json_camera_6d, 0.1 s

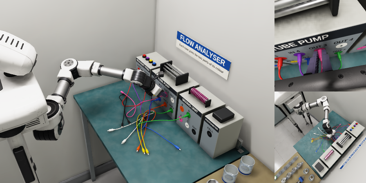R 143 13 1508, 62 36 70, 49 52 -70, 10. Base. Camera 1028, 0 -81 -58
{"arm": {"position": [0.143, 0.013, 1.508], "rotation": [0.615, -0.776, -0.139, 0.492, 0.515, -0.701], "gripper": 0.010}, "base": [0.000, 0.000, 0.000]}

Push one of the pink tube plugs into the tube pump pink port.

{"arm": {"position": [0.142, 0.013, 1.507], "rotation": [0.614, -0.776, -0.140, 0.491, 0.515, -0.703], "gripper": 0.023}, "base": [0.000, 0.000, 0.000]}
